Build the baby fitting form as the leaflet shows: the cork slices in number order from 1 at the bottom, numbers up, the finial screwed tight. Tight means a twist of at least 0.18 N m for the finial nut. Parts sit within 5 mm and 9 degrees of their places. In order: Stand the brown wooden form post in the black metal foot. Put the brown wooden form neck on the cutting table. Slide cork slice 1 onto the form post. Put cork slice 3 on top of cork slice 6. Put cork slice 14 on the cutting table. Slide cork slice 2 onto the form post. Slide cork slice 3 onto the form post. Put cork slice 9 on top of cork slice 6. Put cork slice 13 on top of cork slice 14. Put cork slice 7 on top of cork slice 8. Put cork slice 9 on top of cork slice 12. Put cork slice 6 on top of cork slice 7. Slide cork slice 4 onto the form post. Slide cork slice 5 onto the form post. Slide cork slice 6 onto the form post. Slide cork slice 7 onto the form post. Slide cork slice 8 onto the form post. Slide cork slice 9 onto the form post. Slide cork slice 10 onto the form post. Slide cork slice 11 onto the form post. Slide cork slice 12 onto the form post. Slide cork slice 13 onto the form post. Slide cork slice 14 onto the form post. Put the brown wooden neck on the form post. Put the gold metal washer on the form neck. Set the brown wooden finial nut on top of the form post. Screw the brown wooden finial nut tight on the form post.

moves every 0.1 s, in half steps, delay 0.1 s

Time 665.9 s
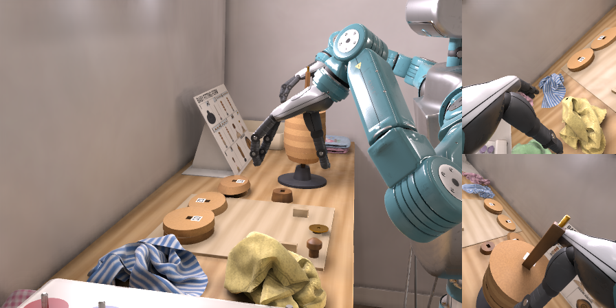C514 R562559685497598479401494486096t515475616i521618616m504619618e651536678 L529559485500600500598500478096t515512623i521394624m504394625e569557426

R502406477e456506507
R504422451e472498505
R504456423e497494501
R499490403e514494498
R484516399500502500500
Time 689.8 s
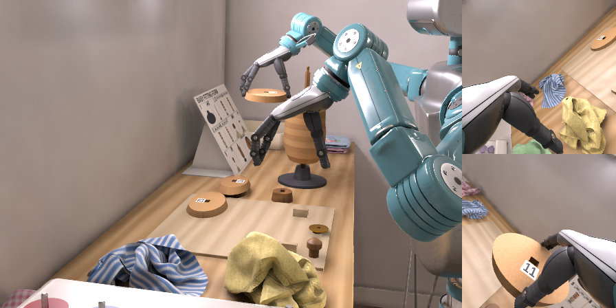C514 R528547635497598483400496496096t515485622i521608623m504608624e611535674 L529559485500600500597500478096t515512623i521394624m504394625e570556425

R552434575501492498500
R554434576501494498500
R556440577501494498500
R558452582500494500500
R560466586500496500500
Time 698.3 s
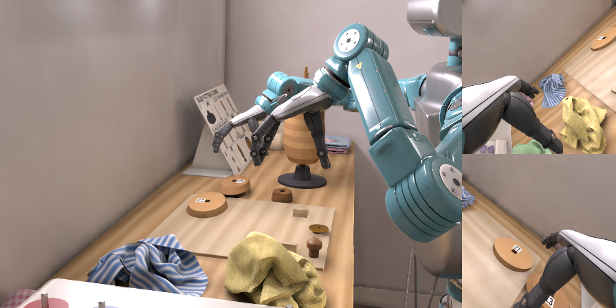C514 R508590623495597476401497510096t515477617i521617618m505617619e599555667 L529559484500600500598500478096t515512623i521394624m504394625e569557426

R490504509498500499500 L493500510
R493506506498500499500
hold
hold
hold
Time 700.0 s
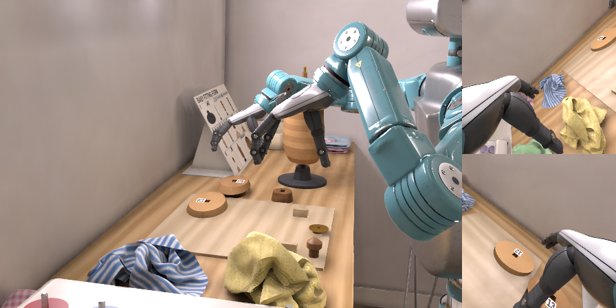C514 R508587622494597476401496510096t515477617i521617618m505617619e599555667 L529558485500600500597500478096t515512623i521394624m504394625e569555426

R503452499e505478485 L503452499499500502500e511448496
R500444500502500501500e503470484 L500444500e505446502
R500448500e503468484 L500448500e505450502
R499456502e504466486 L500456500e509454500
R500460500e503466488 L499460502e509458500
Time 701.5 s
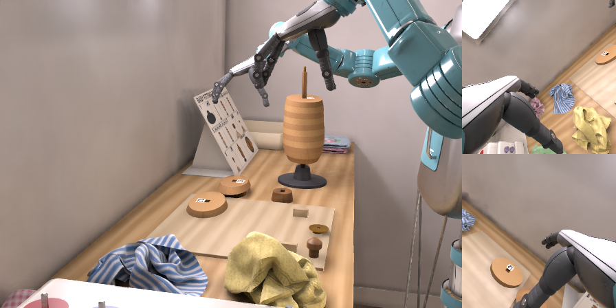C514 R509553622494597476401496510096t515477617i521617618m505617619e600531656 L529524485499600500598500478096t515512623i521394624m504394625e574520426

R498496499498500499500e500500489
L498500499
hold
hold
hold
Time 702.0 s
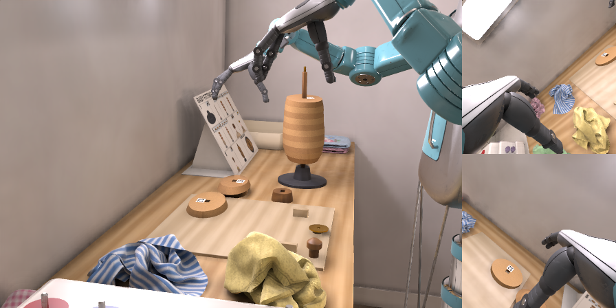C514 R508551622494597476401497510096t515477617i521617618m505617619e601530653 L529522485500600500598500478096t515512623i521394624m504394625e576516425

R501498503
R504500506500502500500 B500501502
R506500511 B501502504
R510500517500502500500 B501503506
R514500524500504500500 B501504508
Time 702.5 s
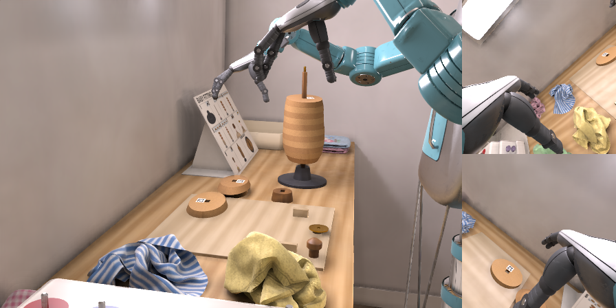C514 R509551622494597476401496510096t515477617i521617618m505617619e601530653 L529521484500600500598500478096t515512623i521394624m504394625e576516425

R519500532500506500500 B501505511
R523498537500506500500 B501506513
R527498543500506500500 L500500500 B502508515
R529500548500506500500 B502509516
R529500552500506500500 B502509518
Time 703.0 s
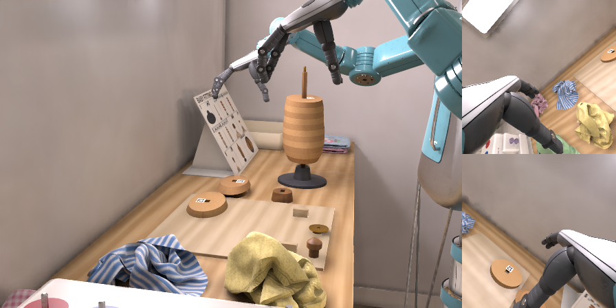C514 R509551622494597476401496510096t515477617i521617618m505617619e601530654 L530521476500600500598500483096t515512623i521394624m504394625e580516419

R534500557501508498500 B502509519
R536500562501510498500 B503510521
R538502563500508500500 B503511522
R538500563500508500500 B502511522
R541500566500510500500 B502511522
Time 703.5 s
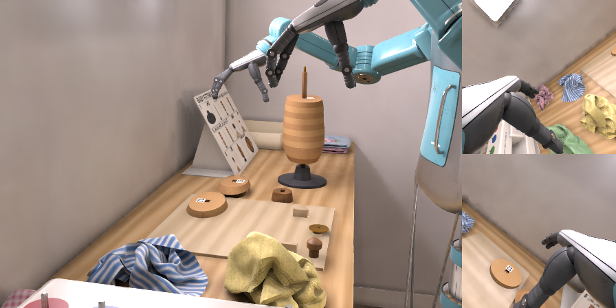C514 R508551622494597476401496510096t515477617i521617618m505617619e601529654 L533521462500600500600500490096t515512623i521394624m504394625e587516409

R542498569500510500500 B503512523
R540500568500510500500 B503512524
R539500565501510498500 B503512523
R541500566501510498500 B502511522
R539500565500508500500 B502511522
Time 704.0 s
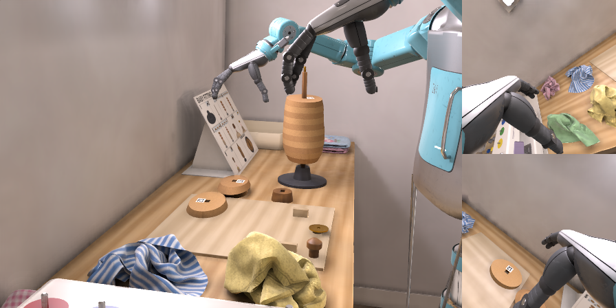C514 R508551622494597476401496510096t515477617i521617618m505617619e603524653 L537521446500600500600500499096t515512623i521394624m504394625e596516398

R537500560500508500500 B502510521
R534500557500508500500 B502510520
R531500553500508500500 B502509518
R529500548498508499500 B502508517
R526500544498506499500 B502507515
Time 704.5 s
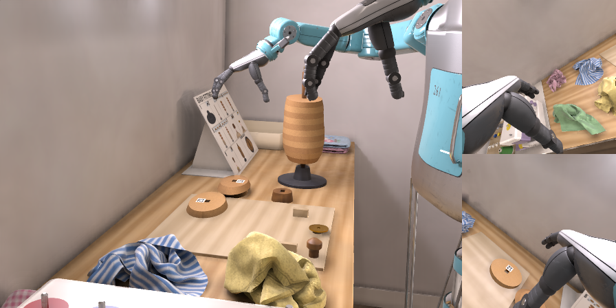C514 R509551622494597476401496510096t515477617i521617618m505617619e606512652 L543521433500600500600500507096t515512623i521394624m504394625e605516389

R522500540500504500500 B502507513
R519500532500504500500 B502506511
R515500526500504500500 B501505509
R513500521 B501503507
R509500515500502500500 B500502505
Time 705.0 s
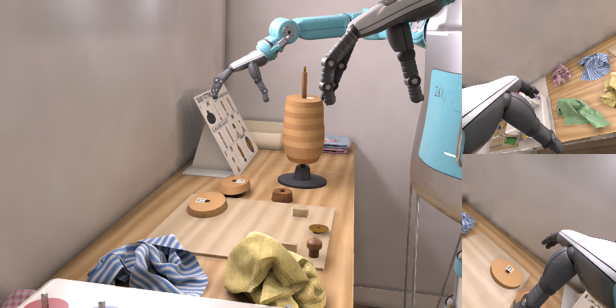C514 R508551622494597476401496510096t515477617i521617618m505617619e606498649 L547521425500600500599500512096t515512623i521394624m504394625e611516384

hold
R501500503
hold
hold
hold
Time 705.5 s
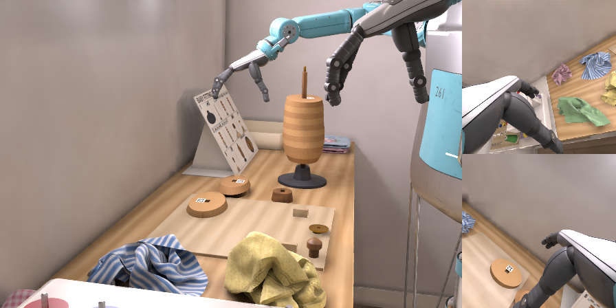C514 R509551622494597476401496510096t515477617i521617618m505617619e606495648 L548521424500600500599500513096t515512623i521394624m504394625e612516384

hold
R490524493t500504502i500494504m500496503
R480552487498502499500t500510505i500493504m500490506
R472574483498504499500t500510505i500492504m500492504
R471586483499504497500i500493503m500494503
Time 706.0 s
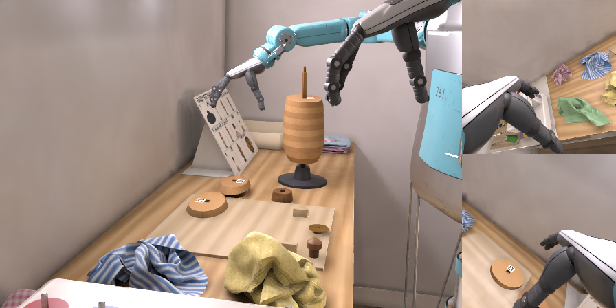C514 R506558621494597475401497511096t515482620i521611622m505611623e604501648 L547521424500600500599500513096t515512623i521394624m504394625e612516384

R470592480499504497500t500502501i500497502m499500500
R470592480500504500500t500506502i500494503m500497501
R470590480500504500500t500501500i500499500m500499500
R470590480498504499500t500507502i500496501m500497501
R468592479498504499500t500498500i500501500m500499501
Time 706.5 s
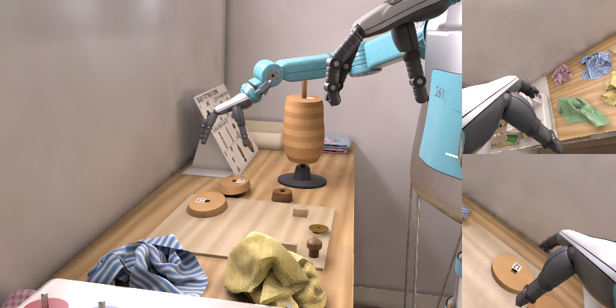C514 R498582615495596474401499514096t515490623i521604624m504607624e595524642 L547521424500600500599500513096t515512623i521394624m504394625e612516384

R467592481500504500500
R469592482500504500500i500502500
R471588481500504500500
R475576482
R479560488500502500500
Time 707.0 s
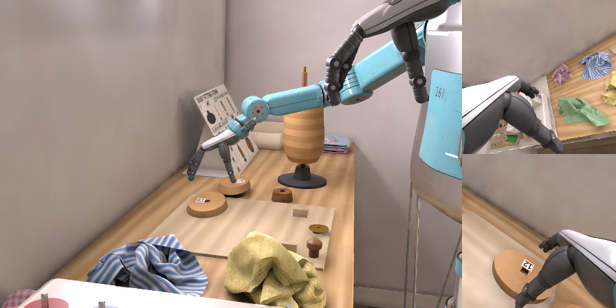C514 R490606610495596473401500517096t515488623i521605625m504606625e586541630 L547521424500600500599500513096t515512623i521394624m504394625e612516384

R487534494
R495512498
hold
hold
hold
Ri499502499m500493500
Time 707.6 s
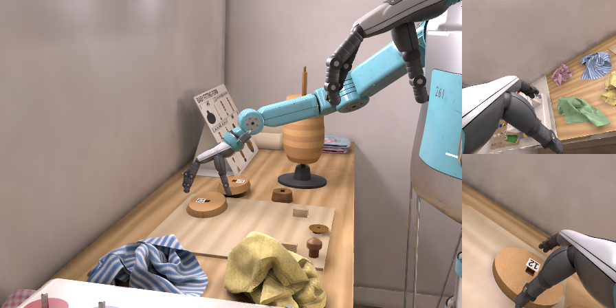C514 R487612609495596473402500518096t515488623i521604625m504606625e583546624 L547521424500600500599500513096t515512623i521394624m504394625e612516384

Ri497501499m500474495
Ri495502499m501444472
Rm502447455
Ri497503499m503467459
Rm502490477
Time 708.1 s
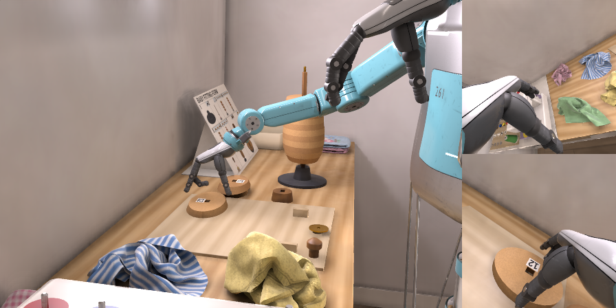C514 R487612609495596473402500518074t515488623i516605624m506548592e583546624 L547521424500600500599500513096t515512623i521394624m504394625e612516384

hold
Rm500499494
R502502501
R502516501500502500500
R502532501
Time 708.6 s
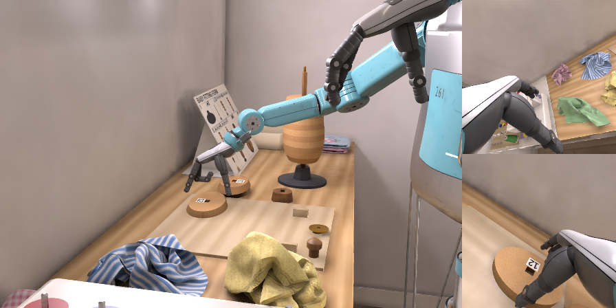C514 R487613609495596473402500518072t515488623i515605624m506544575e583546624 L547521424500600500599500513096t515512623i521394624m504394625e612516384

R501540498500502500500
R500538500
R500524500
hold
hold
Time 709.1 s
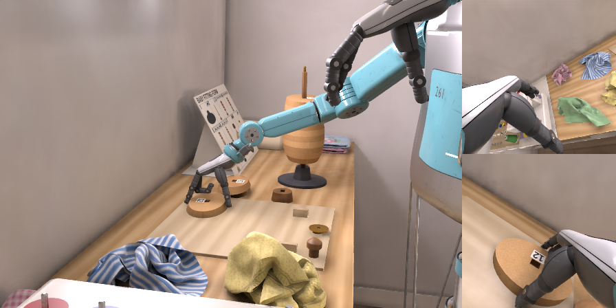C514 R488621609495596473402500519072t515488623i515605624m506544574e581549620 L547521424500600500599500513096t515512623i521394624m504394625e612516384

hold
Rt501510501i500495501
Ri500490502
Rt500505501i500491501
Rt500512503i500486504m500500499
Rt500523503i501474504m500500497
Rt500536502i501466503
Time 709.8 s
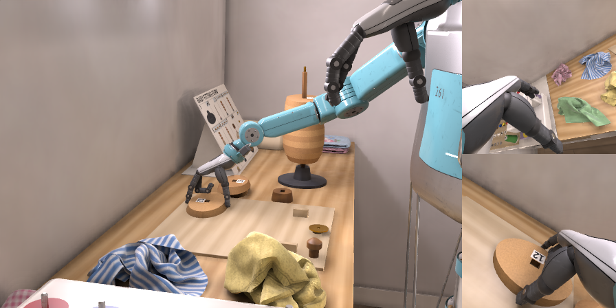C514 R487621609494596473402500519067t515491623i515602624m506544574e581549620 L547521424500600500599500513096t515512623i521394624m504394625e612516384

Rm500500497
Rm500500497
Rm500500497
Ri501467502m500500497
hold
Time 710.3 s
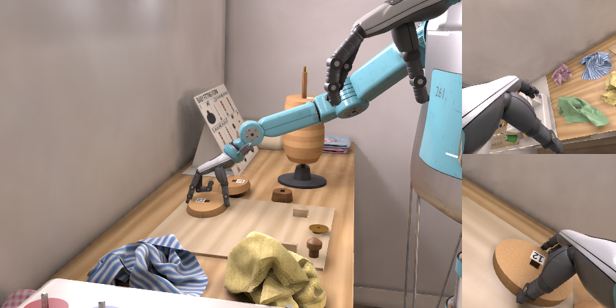C514 R487620609494596473402499519065t515492624i515601625m506544569e581549620 L548521424500600500599500513096t515512623i521394624m504394625e612516384

R500502500m500500497
R500500500
R500496500
R500490500m500500497
R500484500
R500484500
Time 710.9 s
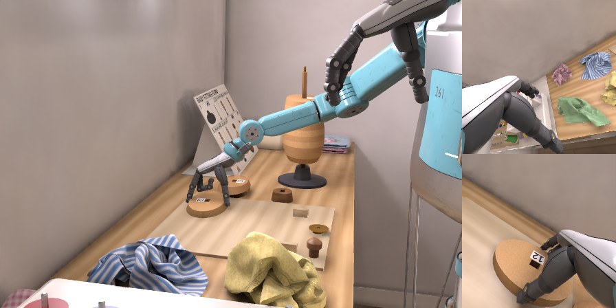C514 R487619609494596473402500519065t514493624i515601625m506544565e582548620 L547521424500600500599500513096t515512623i521394624m504394625e612516384

R500486500m500501499
R500488500
R500492500
hold
hold
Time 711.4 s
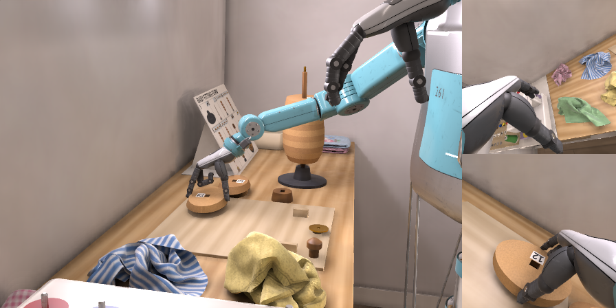C514 R487616609494596473402500519065t514493624i515600625m506545563e582547622 L547521424500600500599500513096t515512623i521394624m504394625e612516384

R500486500
R500470500
R506448507500498500500e510472531
R515432515
R530422531500496500500t502534502
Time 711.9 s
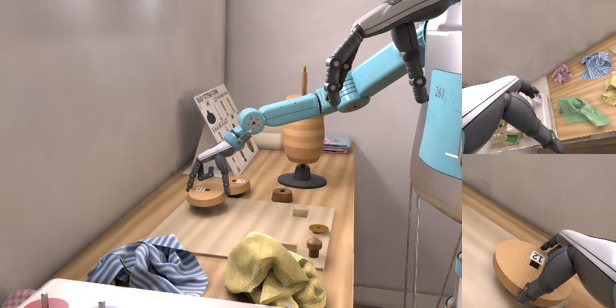C514 R488610609495596473402500519064t514493624i515600625m506545563e584544625 L547521424500600500599500513096t515512623i521394624m504394625e612516384

R545422542498494499500
R550418551498492499500
R552418551500492500500
R552420551500492500500t501516498i501486498
R552420551498492499500t499504498i499496498m500499508
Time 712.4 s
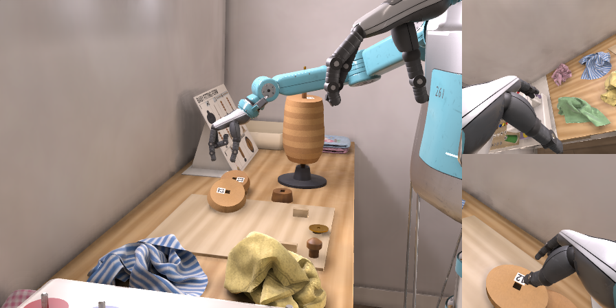C514 R499589620495596473401499514019t516523627i516570628m506545563e595528641 L547521424500600500599500513096t515512623i521394624m504394625e612516384

R486520487500502500500t499495498i499504498
Rt499488499i499512499
Rt499483500i499517500
Rt500482500i500518500m500500502
R504500500t500484500i500515500m500500504
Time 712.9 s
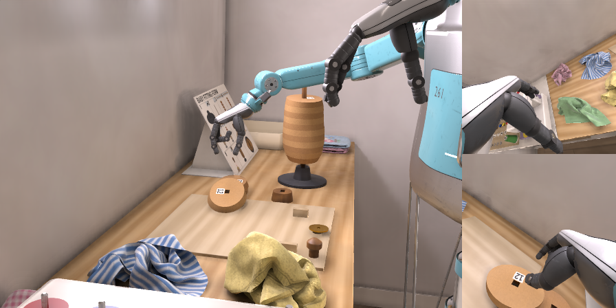C514 R499587621496596473401499513027t515518624i515576625m506544571e596526642 L547522423501600500599499513096t515512623i521394624m504394625e612516384

hold
hold
hold
R503500497509498500500t500497500i500503500
R505500493520496500500t500492500i500508500
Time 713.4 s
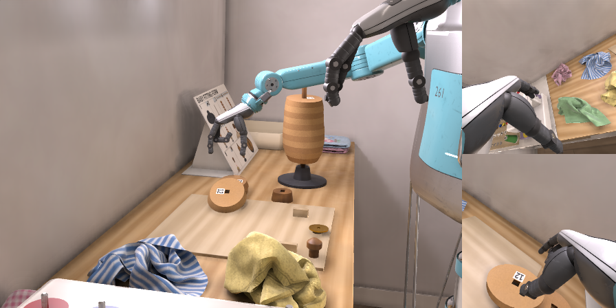C514 R500587621496596473401499513050t515502624i515591625m506544574e596527642 L547521424500600500599500513096t515512623i521394624m504394625e612516384

R504500491529494500500t500488499i500510499
R504498491530492500500t500488498i500510498
R503498493526492501500i500507498
R504500495522494501500i500505499
R502500496513498499500t500499500
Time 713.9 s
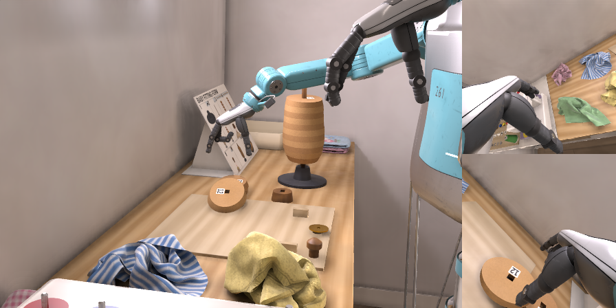C514 R501587620496600495400497507070t515489623i515603624m506544574e596526642 L547521424500600500599500513096t515512623i521394624m504394625e612516384

hold
hold
hold
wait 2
Rt500499500i500501500m500500501
Rt500493497i502508496m499504512
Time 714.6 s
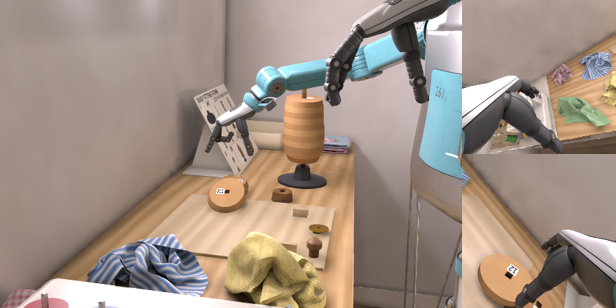C514 R501587620497600501400496506072t515488623i515606624m506544574e595527641 L547521424500600500599500513096t515512623i521394624m504394625e612516384

Rt499486492i504516491m498524533
Rt501481488i505519488m498564538
Rt502482487i504519486m499579522
Rt500488490m500561503
Rt501494495i501507493
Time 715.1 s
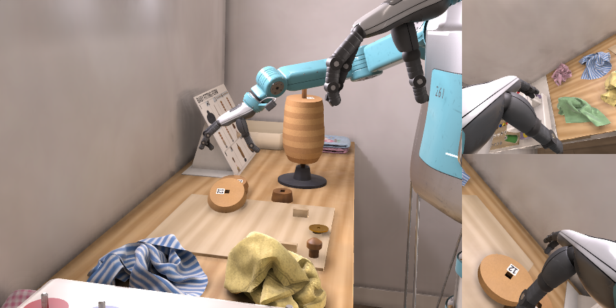C514 R501587620497600501400497506096t516467610i520625612m504610616e595527641 L547521424500600500599500513096t515512623i521394624m504394625e612516384

Rt499498498i501503497m500512495
Rt498500499
R500512500t499505504i500492506m500497504
R501536498t500511508i500487510m500489509
R501552498t501512509i500487510m500488510
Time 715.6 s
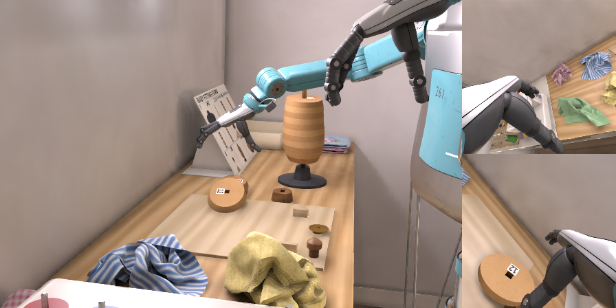C514 R501589620497600501400497506096t514466609i521626610m504627611e595527641 L548521424500600500599500513096t515512623i521394624m504394625e612516384

R501556498t501510507i500489508m500488508
R501556498t500507504i500495503m500495503
R501556498i500496503m500496503
R499556497t500504502
R499556497t500499501i500497502m500498501
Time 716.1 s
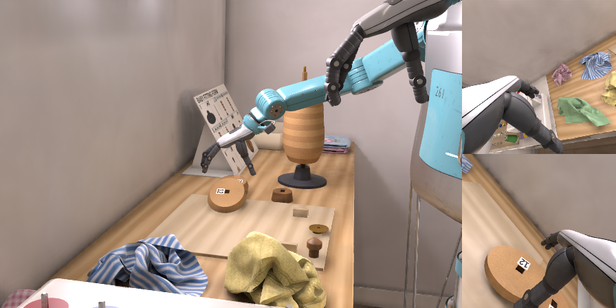C514 R502604620497600501400497506096t515479618i521614620m504614621e595535637 L547521424500600500599500513096t515512623i521394624m504394625e612516384

R501554498500498500500t500504501i500491503m500495501
R500550500t500498499i500500499m500499500
R501544503500500500500t500501500i500502499m500501500
R500536504
R500526504
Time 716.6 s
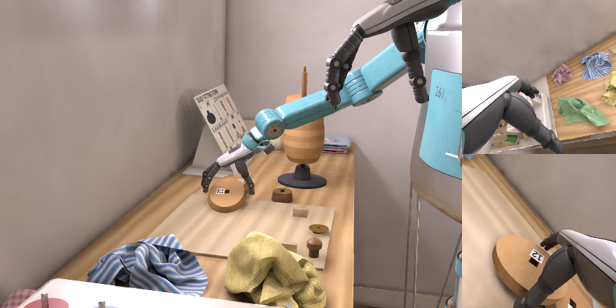C514 R502617620497600501400497506096t515480619i521611621m504612622e593542632 L547521424500600500599500513096t515512623i521394624m504394625e612516384

hold
hold
hold
Rt500505503i500494503m500494503
Rt500511505i500489505m500489504
Rt500512505i500488504m500488503
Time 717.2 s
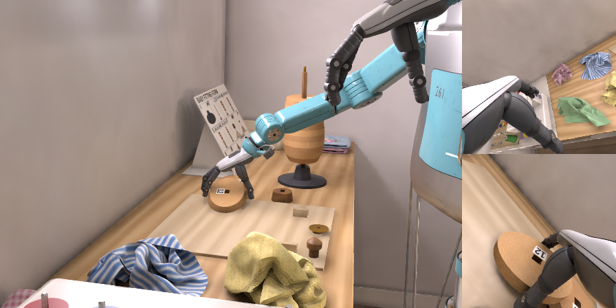C514 R501619620497600501400497506096t515483621i521610622m504610623e593544631 L547521424500600500599500513096t515512623i521394624m504394625e612516384

Rt500511503i500489502m500489501
Rt500505502i500499500m500501500
Rt500513503i500497501m500499500
Rt500521505i500492503m500498501
Rt500520504i500489503m500494501
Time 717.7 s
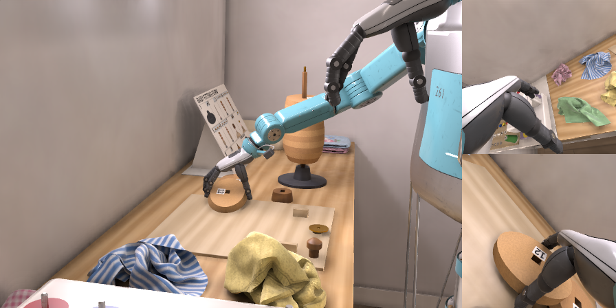C514 R501619620497600501400497506096t515487623i521607623m504607624e593544631 L547521424500600500599500513096t515512623i521394624m504394625e612516384

Rt500521505i499484505m500489502
hold
hold
Rm500492501
hold
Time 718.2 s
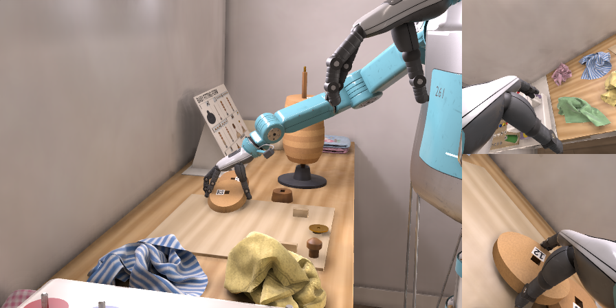C514 R501619620497600501400497506096t515487623i521605624m504605625e593544631 L548521424500600500599500513096t515512623i521394624m504394625e612516384

hold
R502502501
R502498501t500520504i500488503m501494500
R502494501t500513503i500493502m501496500
R502492501t499509502i500495501m501497500
R502490501
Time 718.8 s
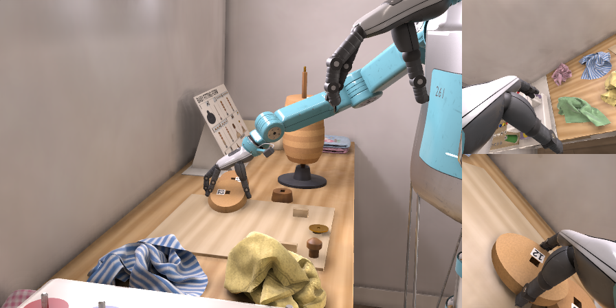C514 R501618620497600501400497506096t515489623i521603625m504603625e593543632 L547521423500600500599500513096t515512623i521394624m504394625e612516384

R500488500i500497501
R500488500t500509503i500499501
R500488500t501510503i500498501
Rt501512503i500494501m499495500
Ri500492501
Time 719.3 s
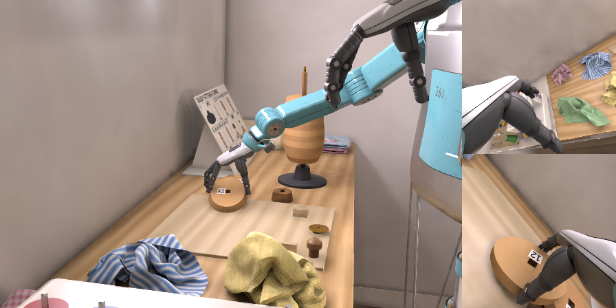C514 R502615620497600501400497506095t514492624i521602626m505602625e594542633 L547521424500600500599500513096t515512623i521394624m504394625e612516384

Rt500511502m500494501
Rt500512502i500494501
Rt500515502i499494501
Rt500516503
R500502500t500518503i499493501m500496500
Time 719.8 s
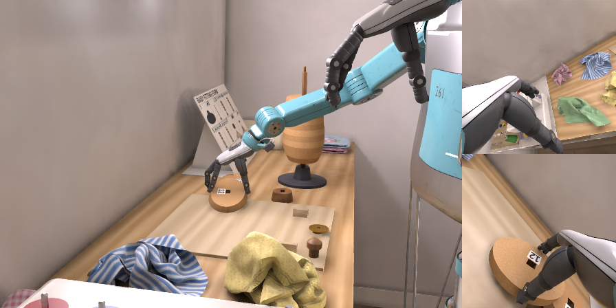C514 R502615620497600501400497506091t515492624i521598626m504599626e594542633 L547521424500600500599500513096t515512623i521394624m504394625e612516384

hold
Rt501520503i500492502m500495500
hold
hold
Rt500510502i500496501m500498500
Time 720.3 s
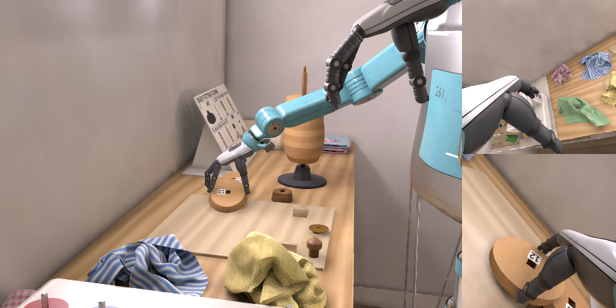C514 R502615620497600501400497506091t515493625i521599626m504599626e594542633 L547521424500600500599500513096t515512623i521394624m504394625e612516384

Rt500499500i500499500m500499500
Ri500501500m500501500
Rt500498499m500502500
Rt500499500i500503499m500503500
Rt500498499i500504498m500503500
